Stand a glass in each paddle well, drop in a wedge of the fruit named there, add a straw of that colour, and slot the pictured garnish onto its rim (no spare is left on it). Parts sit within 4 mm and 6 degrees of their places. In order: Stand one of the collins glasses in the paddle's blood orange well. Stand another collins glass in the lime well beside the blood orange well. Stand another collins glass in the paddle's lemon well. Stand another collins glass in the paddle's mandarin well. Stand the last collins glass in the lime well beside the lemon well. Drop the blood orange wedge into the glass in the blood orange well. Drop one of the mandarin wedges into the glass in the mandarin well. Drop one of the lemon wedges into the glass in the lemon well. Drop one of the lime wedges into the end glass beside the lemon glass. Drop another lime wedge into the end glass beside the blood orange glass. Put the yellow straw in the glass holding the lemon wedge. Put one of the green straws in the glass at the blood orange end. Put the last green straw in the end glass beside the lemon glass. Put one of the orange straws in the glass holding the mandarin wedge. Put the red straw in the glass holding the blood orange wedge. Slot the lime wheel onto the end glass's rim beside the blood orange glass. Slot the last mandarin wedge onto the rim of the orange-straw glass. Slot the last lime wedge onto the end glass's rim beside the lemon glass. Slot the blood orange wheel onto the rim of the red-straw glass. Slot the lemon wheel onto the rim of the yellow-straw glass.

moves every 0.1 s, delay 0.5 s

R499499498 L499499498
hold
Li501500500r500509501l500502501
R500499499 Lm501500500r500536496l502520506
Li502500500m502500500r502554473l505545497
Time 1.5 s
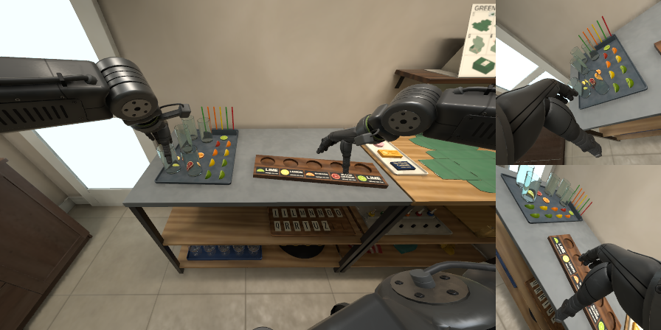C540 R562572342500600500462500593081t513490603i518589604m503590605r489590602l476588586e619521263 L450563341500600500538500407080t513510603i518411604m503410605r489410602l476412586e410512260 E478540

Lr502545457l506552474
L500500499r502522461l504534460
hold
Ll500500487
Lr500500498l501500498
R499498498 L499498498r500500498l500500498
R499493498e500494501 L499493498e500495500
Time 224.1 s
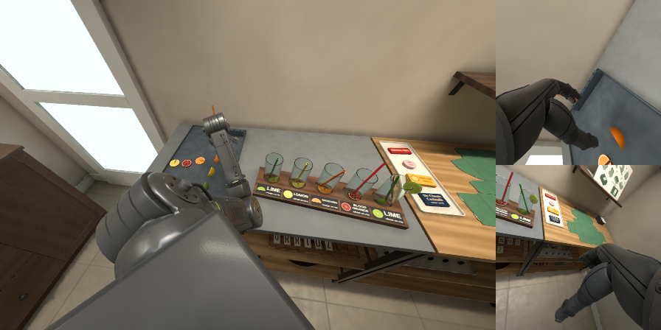C549 R631569210500600500576500565081t513490603i518589604m503590605r489590602l476588586e573518132 L474616394474594521477515404068t512501604i520421605m506420605r492466555l482467550e500617305 E550548

hold
hold
hold
hold
hold
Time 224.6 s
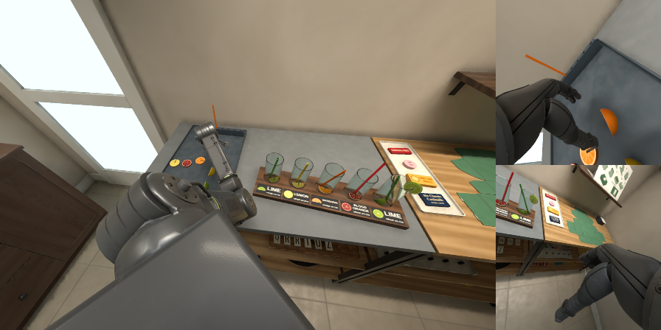C549 R631569210500600500576500565081t513490603i518589604m503590605r489590602l476588586e573518132 L460638399480598505495504400068t512501604i520421605m506420605r492466555l482467550e495616310 E550548

hold
hold
L500500499
L500501499
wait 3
L500509500
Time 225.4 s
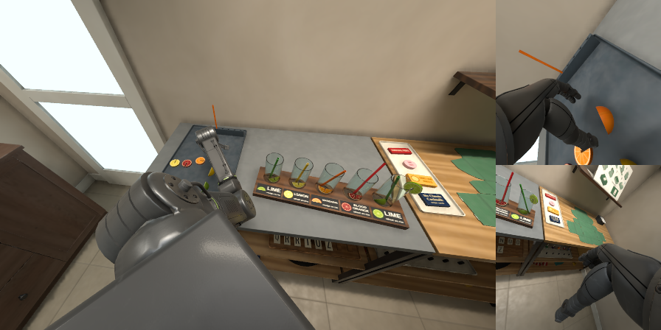C549 R631569210500600500576500565081t513490603i518589604m503590605r489590602l476588586e573518132 L460641399480598505495504400068t512501604i520421605m506420605r492466555l482467550e494617309 E550548

L500518500500499500500
L500525499
L500525499t500497500i500502500m500503500
L500523499t500491500i500508500m500509500
L499520499t500487500i500511500m500512500
L499514499t500488500i500511500m500512500
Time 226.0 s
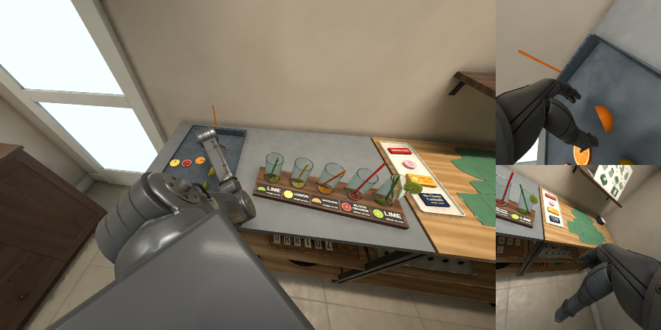C549 R631569210500600500576500565081t513490603i518589604m503590605r489590602l476588586e573518132 L460641399480598505495504400068t512501604i520421605m506420605r492466555l482467550e495617309 E550548

L499508499t500494500
Li500501500m499500500r500500499
Lt501497500r500500498l501500498
hold
Lr500500497
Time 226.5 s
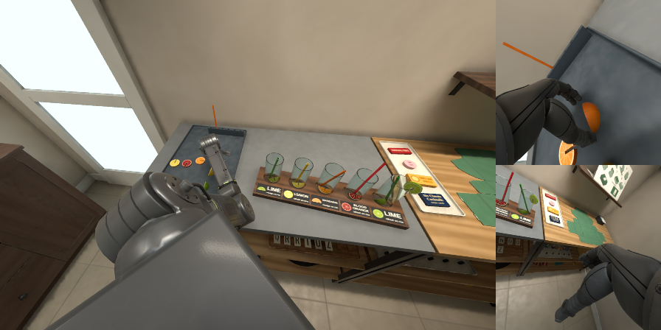C549 R631569210500600500576500565081t513490603i518589604m503590605r489590602l476588586e573518132 L460650399480598505496504400053t512494604i520428606m506428605r492466555l482467550e494619306 E550548

hold
L499500500t502498500i499503500l500499499
L499497500
L498491500
L499482500t502496500i500504500m500502500r500499499l500500499
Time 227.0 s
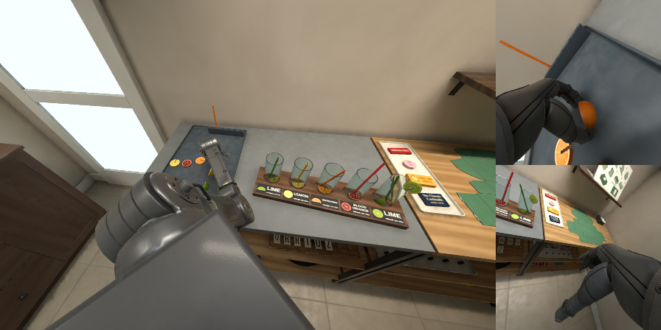C548 R631569211500600500576500565081t513490603i518589604m503590605r489590602l476588586e573518132 L460652399480598505496504400047t512490604i520429605m505432605r492466554l482467548e493619306 E550548

L500470499t501496500
L503459498500501499500t500496500e510491510
L513447495499502497500t500496500
L524439492497503494500e530477518
L537440488495505492500t500496500i500504500m500501500e563451524
L549445484494506489500e586424525
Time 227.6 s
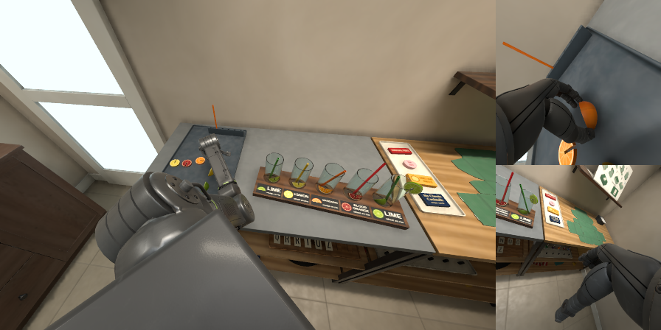C549 R631569210500600500576500565081t513490603i518589604m503590605r489590602l476588586e573518132 L460649399480598505496504400046t513490604i520430605m505432605r492466551l482466547e494619306 E550548

L561455481492508487500e591407518
L570463477491510485500e580403506
L576471475490511484500e564410495
L579477475490511483500e551415488
L580482475490511483500e542418482
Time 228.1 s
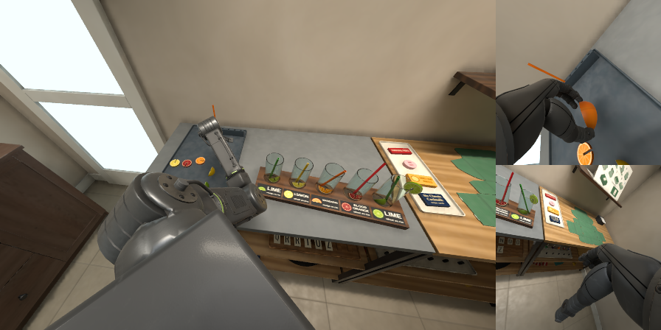C549 R631569210500600500576500565081t513490603i518589604m503590605r489590602l476588586e574518132 L468629397485599503493502400045t513490605i520430606m505434605r492465551l482466546e503612311 E550548

L581485475490511483500e532416482
L582487475490511483500e523419483
L582488475490512483500e512421486
L582488475490512483500e504425488
L581488475490512483500e496431493
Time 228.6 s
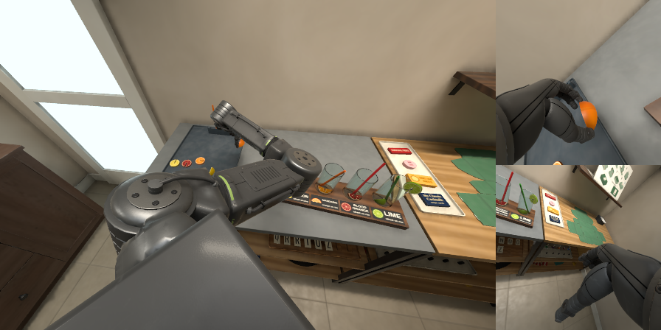C549 R631569210500600500576500565081t513490603i518589604m503590605r489590602l476588586e573518132 L496617388506600493480494402045t513490605i520430606m505434605r492465551l482466546e532579314 E550548

L581488475490511482500e489436498
L581488475490511482500e483442504
L581489476490511482500e478450511
L581491476490511482500e475460517
L580494476491510482500e481479517
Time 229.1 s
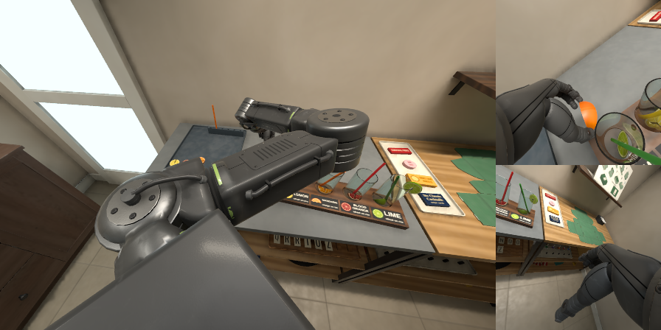C549 R631569210500600500576500565081t513490603i518589604m503590605r489590602l476588586e573518132 L528612379526594478464488407044t513490605i520430606m505434605r492465551l482466546e541548308 E550548

L577497477491510483500e494501511
L571505479492509484500e506522505
L562513482492508486500e512535502
L547522486494505489500e512539503
L531527490495503492500e509538505
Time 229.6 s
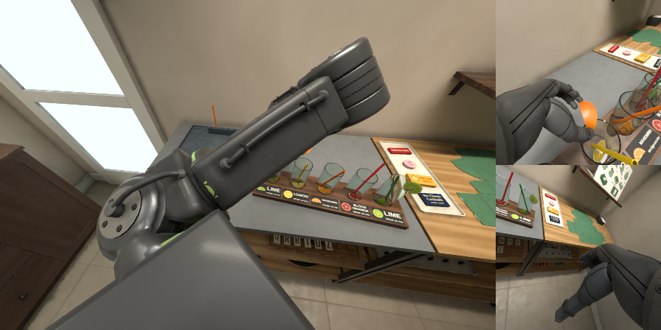C549 R631569210500600500576500565081t513490603i518589604m503590605r489590602l476588586e573518132 L561609369542582461448487416044t513490605i520430606m505434605r492465551l482466546e535526309 E550548

L516523495
hold
hold
L499503500500500499500
hold
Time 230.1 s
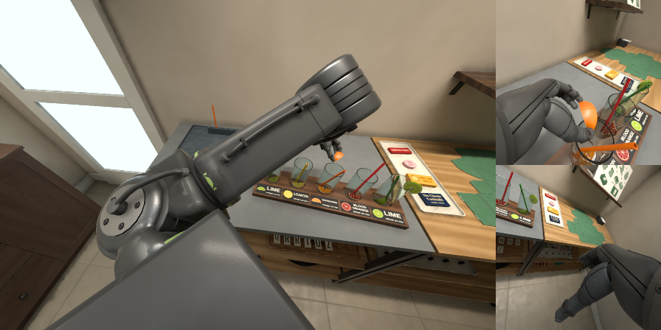C549 R631569210500600500576500565081t513490603i518589604m503590605r489590602l476588586e572518132 L586611361551569449437490423044t513490605i520430606m505434605r492465551l482466546e536531311 E550548

hold
L497503500500500499500
L497506500499500498500
L497508500
L497508500
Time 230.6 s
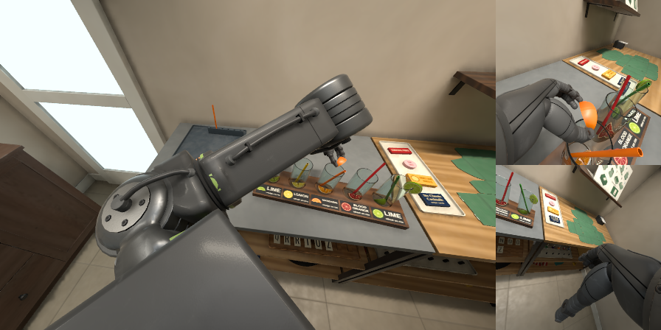C549 R631569210500600500576500565081t513490603i518589604m503590605r489590602l476588586e573518132 L590616360553567447436490424044t513490605i520430606m505434605r492465551l482466546e537538312 E550548

hold
L498503500
hold
hold
hold
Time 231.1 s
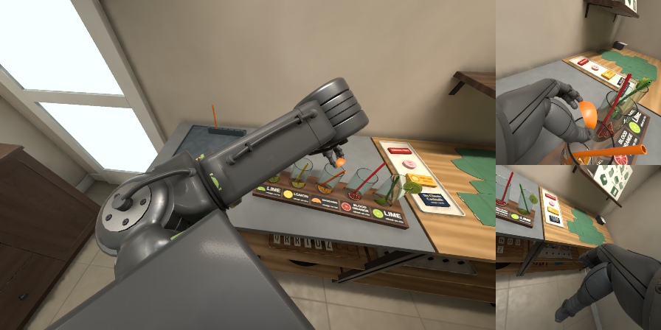C549 R631569210500600500576500565081t513490603i518589604m503590605r489590602l476588586e573518132 L589618360553565447436491424044t513490605i520430606m505434605r492465551l482466546e537539313 E550548

hold
hold
L498499500t501495500
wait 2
L498503500
L498506500
L498507500
L498506500
L499504500
Lt501497500
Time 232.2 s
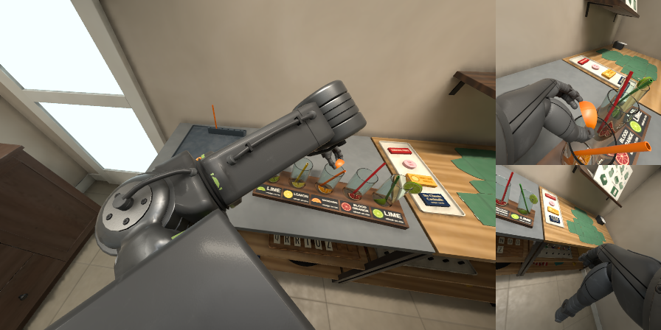C549 R631569210500600500576500565081t513490603i518589604m503590605r489590602l476588586e573518132 L589619360554565447436491424044t513489605i520430606m505434605r492465551l482466546e537540314 E550548

Lt500499500i500501500
Lt500501500i500499500m500499500
Li500498500m500498500
Lt500502500i500498500m500497500
Lt500503500i500497500m500497500
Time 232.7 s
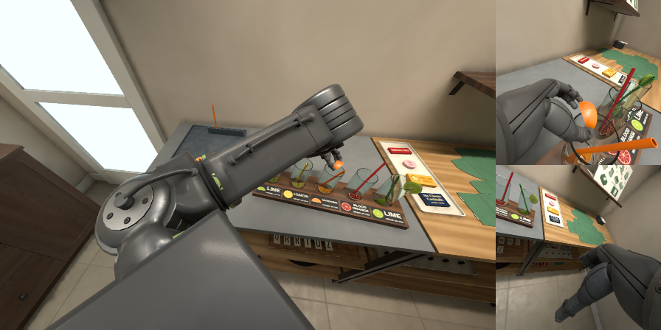C549 R631569210500600500576500565081t513490603i518589604m503590605r489590602l476588586e573518132 L589621360554565446436491424044t513489605i520430606m505434605r492465551l482466546e537542314 E550548

Lt500506500i500495500m500493500r500500501l500500501
Lt500507500i500494500m500491500r500500502
Li500496500l500501502
Li499499500r500500502l500501502
Ll500501502
Lr500500502
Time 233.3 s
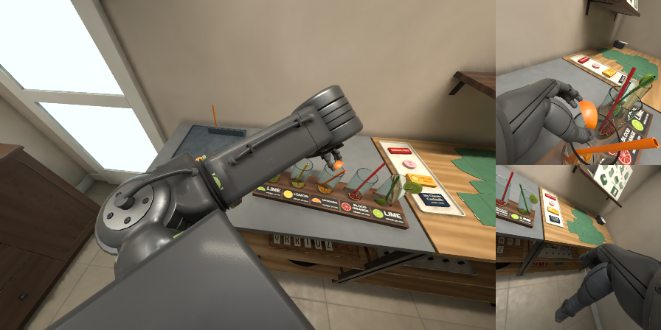C549 R631569210500600500576500565081t513490603i518589604m503590605r489590602l476588586e573518132 L589622360554565447436491424049t513491605i520427606m505432605r492465551l482466546e537542314 E550548

L498499501l501500501
L497497502
L495493504r500501501
L491484507
L485476511i500501500m500501501e493482505
L470473517503497505500t500497500m500503500r500500499e489470506
L455474522506494510500t500499500m500501500r499500500e485462507
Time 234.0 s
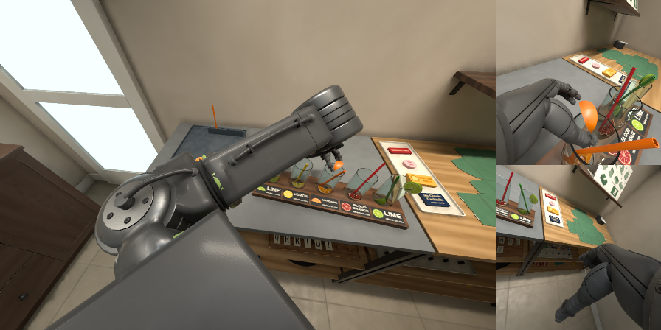C549 R631569210500600500576500565081t513490603i518589604m503590605r489590602l476588586e573518132 L589622360554565447436491424063t513498605i520423606m505423605r492466554l482467549e537542314 E550548

L440481526508491515500t500497500m500502500e481459507
L432488527509490518500t500501500m500499500r500500501e478461509
L427495527510489519500e476465511
L425499524510489519500e476469511
L422501519510489519500e477472508
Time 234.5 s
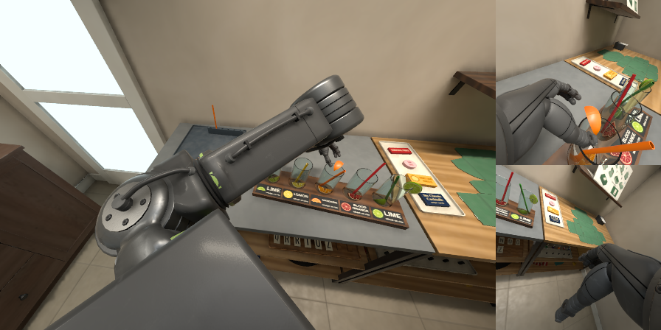C549 R631569210500600500576500565081t513490603i518589604m503590605r489590602l476588586e572518132 L585616363553566447436491424062t513498605i520423606m505424605r492466555l483467550e535538315 E550548

L418502513510489520500e483477503
L415503506510489520500e487480499
L413503500510490520500e492484497
L413503494510490519500e492486497
L413503489509490518500e494489497
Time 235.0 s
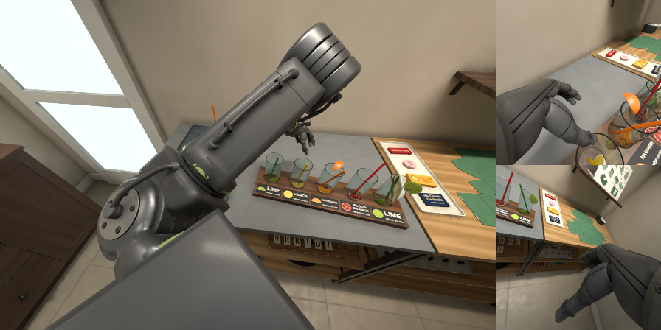C549 R631569210500600500576500565081t513490603i518589604m503590605r489590602l476588586e573518132 L561612374543582463450488414061t513498605i520423606m505424605r492466556l482467550e527523319 E550548

L414503485509490518500e492490500
L414503481508491517500e497497501
L415503478508491517500e503506502
L416503475508491516500e508515504
L420503474508491516500e509520507
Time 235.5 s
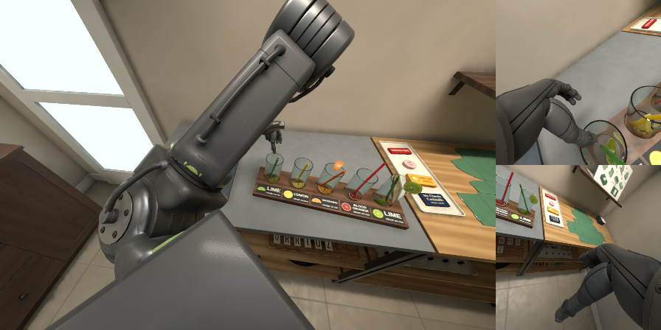C549 R631569210500600500576500565081t513490603i518589604m503590605r489590602l476588586e573518132 L528613377525595480465489407061t513498605i520423606m505424605r492466556l482467550e522514319 E550548

L423504473507492515500
L425509473507492514500
L425515472507492513500e498545528
L431525474506493512500e492555533
L440535477505494511500e489562533
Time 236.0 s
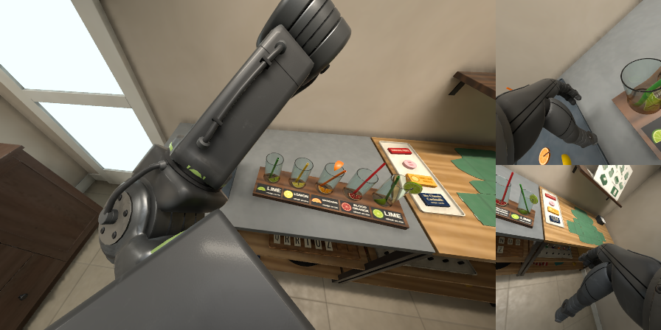C549 R631569210500600500576500565081t513490603i518589604m503590605r489590602l476588586e573518132 L496614370506600493479494402061t513498605i520423606m505424605r492466556l482467550e521514319 E550548

L453546483504496509500e486567530
L465553487503497507500e486568523
L478550492e489558516
L487542495e492545508
L494528497501499501500e496526504
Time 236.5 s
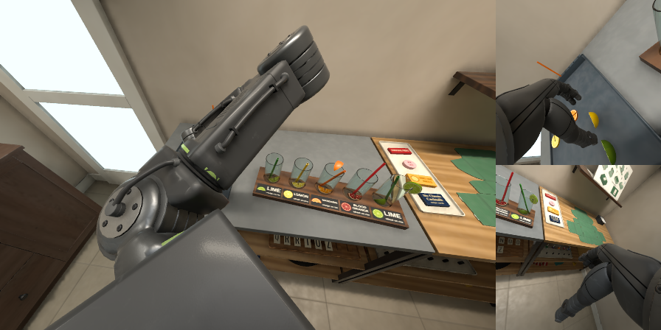C549 R631569210500600500576500565081t513490603i518589604m503590605r489590602l476588586e573518132 L467619360489599502490501400061t513498605i520423606m505424605r492466556l482467550e521528328 E550548

hold
hold
hold
hold
hold
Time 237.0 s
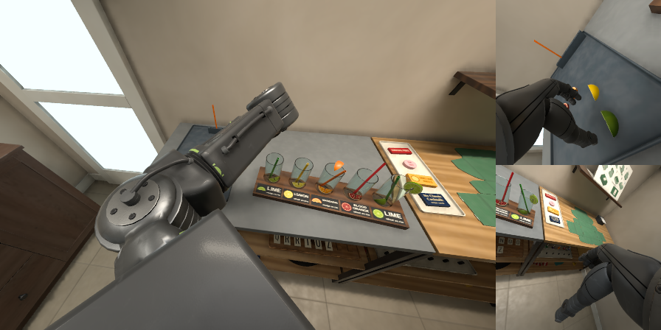C549 R631569210500600500576500565081t513490603i518589604m503590605r489590602l476588586e573518132 L453637355480598505494504400061t513498605i520423606m505424605r492466556l482467550e516551336 E550548

hold
L499510499
L499519499500499500500
L499525499
L500526499t500499500i500501500m500503500e497519500
L500523499t500493500i500507500m500508500
L499520499t500490500i500510500m500512500
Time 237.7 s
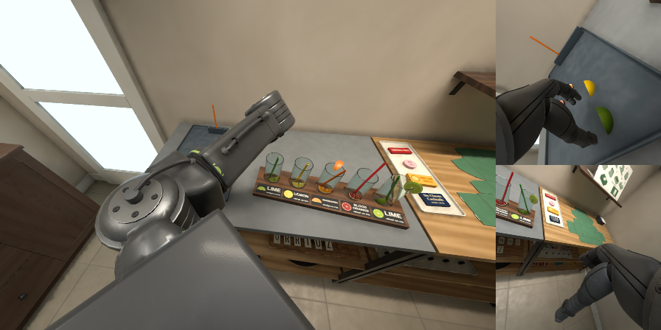C549 R631569210500600500576500565081t513490603i518589604m503590605r489590602l476588586e573518132 L453640355480598505495504400061t513498605i520423606m505424605r492466556l482467550e516554337 E550548

L499514499t500490500i500510500m500511500
Lt500491500i500509500m500505500
Lt500501500i500500499m501500500
Lt501498500i500502500m500499500r500500498l500500499
Ll500500498
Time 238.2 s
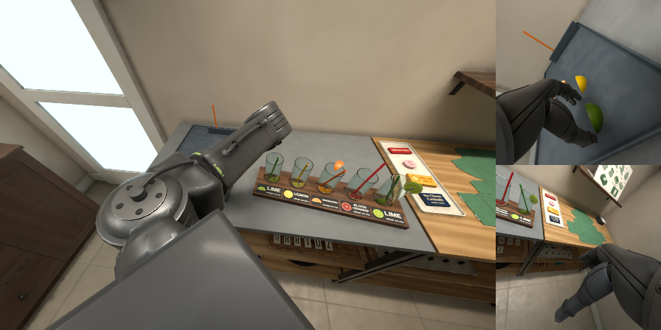C549 R631569210500600500576500565081t513490603i518589604m503590605r489590602l476588586e573518132 L453649355480598505496504400057t513496605i520425606m505427605r492466556l482467550e515561337 E550548

Lt502497500i500505500m500502500r500500497
Ll500500498
L499501501
L499498501i499504500r500499498l500499499
L499490500
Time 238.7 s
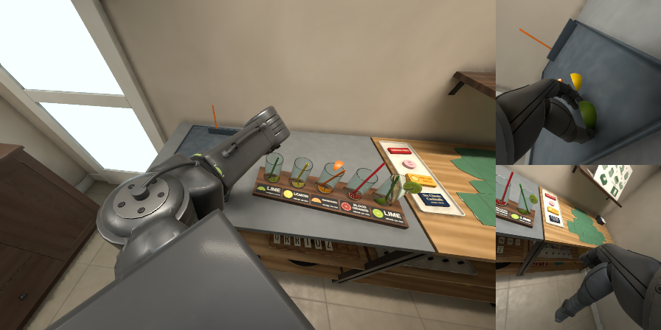C548 R631569210500600500576500565081t513490603i518589604m503590605r489590602l476588586e573518132 L453652355480598505496504400045t512490605i520429605m505435605r492466555l482467549e514564337 E550548

L501482501500500499500
L510472503499501496500t501495500i500504500m500501500e503469501
Re501500500 L523466506497503491500e503454501
L540461510494505484500e501439499
L554459514492507479500e499429495
L564457518490508475500e495425491
L569457519490509473500e491427488
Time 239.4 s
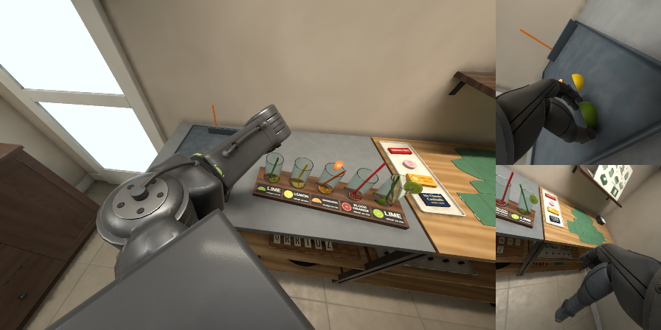C549 R631569210500600500576500565081t513490603i518589604m503590605r489590602l476588586e573518132 L453650355480598505496504400044t513491605i519431605m505437605r492466551l482466547e515562337 E550548

L572458520489510472500e484433488
L573459520489510471500e481440488
L574460521489510471500e478451490
L574462521489510471500e478462493
L575465522489510471500
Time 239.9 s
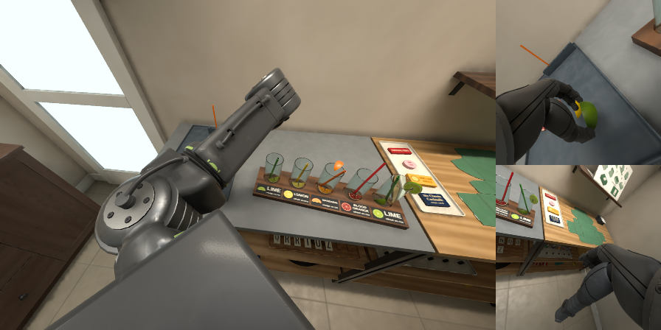C549 R631569210500600500576500565081t513490603i518589604m503590605r489590602l476588586e573518132 L469636359500600498490498401043t513490605i520431606m505438605r492465551l482466547e516540336 E550548

L575469522489510471500e492493500
L572478521490509472500e498507505
L565489518490509474500
L550503513492507480500
L534514509495504486500
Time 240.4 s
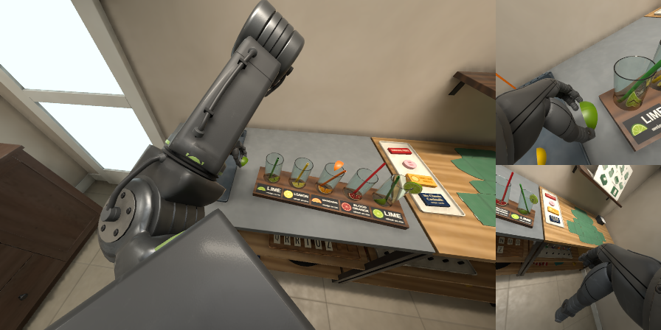C549 R631569210500600500576500565081t513490603i518589604m503590605r489590602l476588586e573518132 L499620366535592482475491404043t513490605i520431606m505438605r492465551l482466547e509518331 E550548

L519515505
L509510502499500495500
hold
L500501499
hold
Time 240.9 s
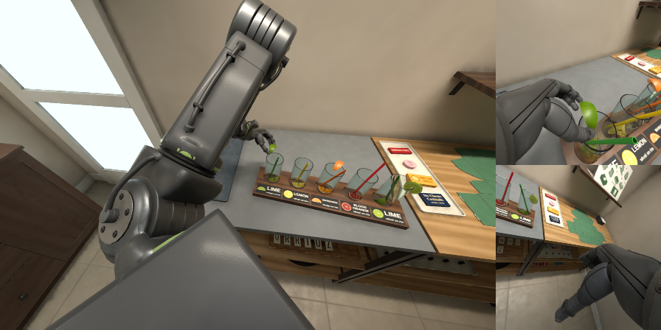C549 R631569210500600500576500565081t513490603i518589604m503590605r489590602l476588586e573518132 L526612374560572465460490409043t513490605i520431606m505438605r492465551l482466547e507519333 E550548

hold
hold
hold
L499503500501500500500
L498506500
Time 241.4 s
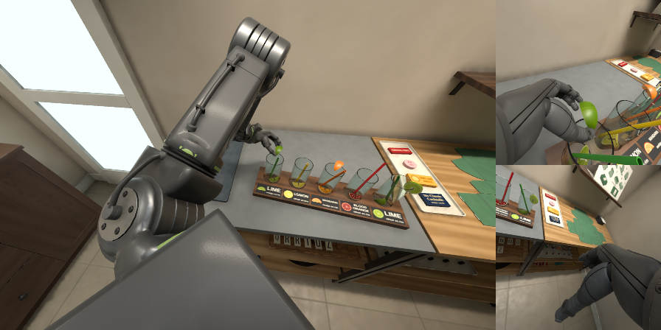C549 R631569210500600500576500565081t513490603i518589604m503590605r489590602l476588586e573518131 L532616375565566463458491410043t513490605i520431606m505438605r492465551l482466547e507524336 E550548

L499508500501500499500
L499508500
hold
hold
hold
hold
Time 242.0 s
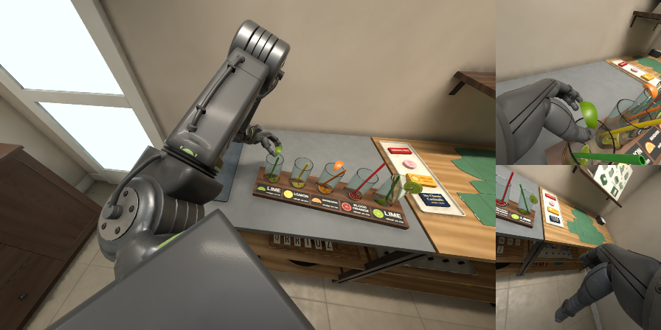C549 R631569210500600500576500565081t513490603i518589604m503590605r489590602l476588586e573518132 L532617375565566463458491410043t513490605i520431606m505438605r492465551l482466547e507525336 E550548

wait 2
L499503499
L499507499e505509501
L499508499e507510500
L499506500
L499504500
hold
